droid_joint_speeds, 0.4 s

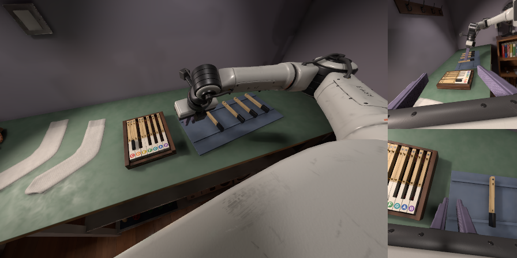R joints 83 50 -86 123 -119 85 76, 478 -188 105, 42 -2 -91, -4 -100 0, 21. L joints 5 51 26 92 -49 92 -72, 420 336 261, 30 -95 -12, -95 -28 -13, 128. Torso joints 334. Base. Head -27 50. Camera 139 -35 498, 57 -29 -77, -45 -89 0

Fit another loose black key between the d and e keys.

[-0.08, 0.84, 0.04, 0.19, 0.09, -0.36, -0.62, 0.84, -0.01, -0.01, 0.00, -0.01, -0.01, 0.00, -0.02, 0.00, 0.011, 0.000, 0.000, 0.000, 0.00, 0.00]
